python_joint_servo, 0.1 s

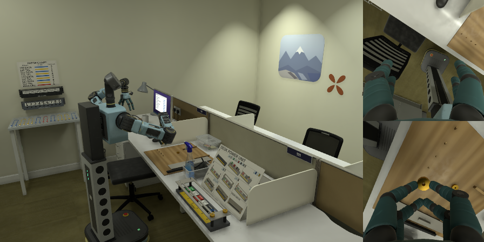R joints 63 27 -69 102 68 -102 45, 441 -63 889, 1 1 -100, 92 40 1, 18, tips 19 -17 131, 19 17 131, -19 6 127, -19 -7 127. L joints 151 83 -114 127 -62 115 -22, 310 323 1126, 0 0 -100, 34 -94 0, 112, tips 19 66 131, 19 -66 131, -19 -66 131, -19 66 131. Torso joints 675. Base. Camera -634 -1800 1672, 56 78 -28, 81 -59 -2
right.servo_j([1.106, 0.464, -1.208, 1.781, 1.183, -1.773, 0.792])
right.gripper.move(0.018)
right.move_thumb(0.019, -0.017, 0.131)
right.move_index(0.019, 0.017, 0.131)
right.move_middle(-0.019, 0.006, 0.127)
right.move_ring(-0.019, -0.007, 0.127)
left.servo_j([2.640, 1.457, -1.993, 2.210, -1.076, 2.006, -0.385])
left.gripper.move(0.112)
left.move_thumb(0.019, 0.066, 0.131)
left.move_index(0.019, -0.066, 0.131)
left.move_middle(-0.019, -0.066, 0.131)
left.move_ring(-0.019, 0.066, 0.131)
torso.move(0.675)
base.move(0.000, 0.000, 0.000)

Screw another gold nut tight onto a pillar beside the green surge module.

right.servo_j([1.187, 0.699, -1.200, 2.030, 1.357, -1.794, 0.502])
right.gripper.move(0.003)
right.move_thumb(0.019, -0.005, 0.127)
right.move_index(0.019, -0.002, 0.122)
right.move_middle(-0.019, -0.001, 0.124)
right.move_ring(-0.019, 0.000, 0.124)
left.servo_j([2.641, 1.455, -1.992, 2.211, -1.074, 2.006, -0.382])
